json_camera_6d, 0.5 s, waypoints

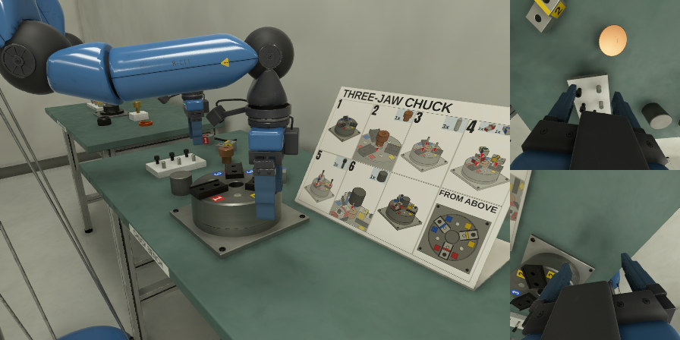R 25 44 602, 3 93 36, -17 36 -92, 94. L -185 -101 1148, 3 94 35, 30 33 -90, 68. Base. Camera 398, -3 -93 -35
{"right": {"position": [0.025, 0.044, 0.602], "rotation": [0.985, 0.030, -0.167, -0.167, 0.356, -0.920], "gripper": 0.094}, "left": {"position": [-0.185, -0.101, 1.148], "rotation": [0.955, -0.130, 0.267, 0.295, 0.329, -0.897], "gripper": 0.068}, "base": [0.000, 0.000, 0.000]}

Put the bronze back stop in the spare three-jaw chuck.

{"right": {"position": [0.024, 0.044, 0.602], "rotation": [0.985, 0.029, -0.167, -0.167, 0.355, -0.920], "gripper": 0.094}, "left": {"position": [-0.186, -0.102, 1.148], "rotation": [0.955, -0.131, 0.267, 0.295, 0.329, -0.897], "gripper": 0.068}, "base": [0.059, -0.001, -0.020]}
